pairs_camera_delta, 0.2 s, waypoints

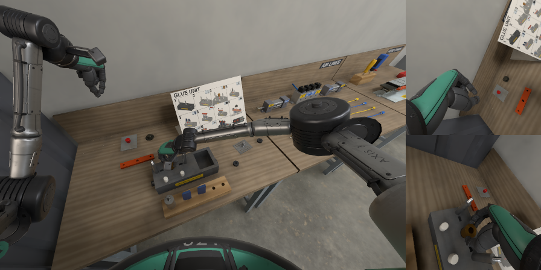R -143 120 645, 0 67 74, -88 -35 31, 27, tips 16 24 124, 24 66 126, 7 65 125, -10 43 56, -22 42 51. L -337 -141 479, -26 63 73, -10 73 -67, 0, tips 15 -38 124, 16 -56 125, 7 -43 75, -10 -40 66, -22 -39 60. Base. Head -2 47. Camera 658, 0 -68 -74

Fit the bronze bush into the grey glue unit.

R: position x=+0 y=+0 z=+1 rotation rx=+0.0 ry=+0.5 rz=+0.6 grip=-15 thumb thumb_x=+1 thumb_y=+15 thumb_z=-3 index index_x=-1 index_y=-8 index_z=-2 middle middle_x=+0 middle_y=-6 middle_z=-2 ring ring_x=+0 ring_y=+0 ring_z=-1 little little_x=+0 little_y=+0 little_z=+0 | L: position x=+0 y=+0 z=+0 thumb thumb_x=+0 thumb_y=+0 thumb_z=+0 index index_x=+0 index_y=+0 index_z=+1 ring ring_x=+0 ring_y=+0 ring_z=+0 little little_x=+0 little_y=+0 little_z=+0 | base forward=+0 left=+0 turn_left=+0.0
